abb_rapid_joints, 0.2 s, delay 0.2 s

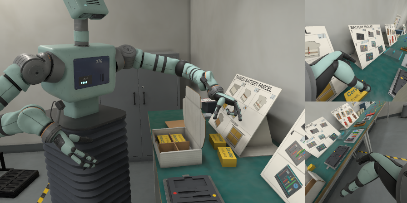R joints -7 55 2 134 67 -58 110, 410 -250 136, 27 84 -47, 81 -47 -36, 81, tips 13 -10 103, 18 89 104, 3 90 105. L joints 61 58 -55 90 58 -41 106, 654 181 170, 27 -68 -68, -93 -37 0, 53, tips 13 5 104, 12 -83 105, 6 -37 62. Torso joints 237. Base. Camera 1018 -649 463, -64 73 -25, 76 65 -4
T_ROB_R: MoveAbsJ [-6.8,54.7,1.6,133.6,66.9,-57.9,110.5], vmax, fine, tool0;
T_ROB_R: g_MoveTo 80.6;
T_ROB_R: Set_thumb [12.6,-10.3,103.3];
T_ROB_R: Set_index [17.8,89.0,104.3];
T_ROB_R: Set_middle [3.4,89.6,105.3];
T_ROB_L: MoveAbsJ [60.6,58.4,-54.6,90.4,58.0,-40.9,105.8], vmax, fine, tool0;
T_ROB_L: g_MoveTo 52.7;
T_ROB_L: Set_thumb [13.0,5.3,104.3];
T_ROB_L: Set_index [12.5,-83.3,105.1];
T_ROB_L: Set_middle [5.6,-36.9,62.4];
Set_torso [237.0];
Set_base [0.0,0.0,0.0];

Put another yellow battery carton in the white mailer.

T_ROB_L: MoveAbsJ [54.6,52.0,-55.0,82.3,50.3,-32.3,101.2], vmax, fine, tool0;
T_ROB_L: g_MoveTo 53.4;
T_ROB_L: Set_thumb [12.9,5.6,104.3];
T_ROB_L: Set_middle [5.6,-36.9,62.6];
Set_base [0.0,-0.2,0.0];
